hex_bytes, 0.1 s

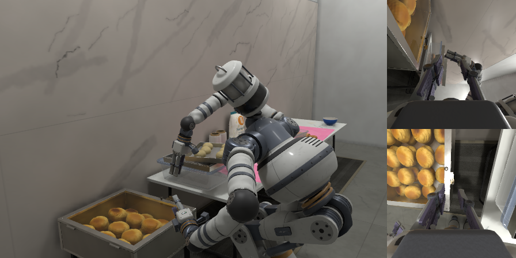R -90 542 1512, -25 97 0, 53 14 83, 28. L -76 578 1231, -31 -15 94, -15 -97 -20, 40. Camera 1089, 0 22 98, 100 2 0

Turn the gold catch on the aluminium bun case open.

7EF80F855800800800C378137AC7F37F67FE800AA5
